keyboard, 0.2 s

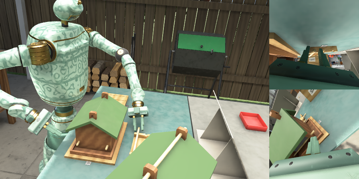R -309 650 842, 84 53 -11, -44 54 -72, 0. L 71 732 1028, 7 64 -76, 96 -26 -13, 30. Base. Camera 1608, 3 43 90, 100 -6 0

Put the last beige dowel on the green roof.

L> x30
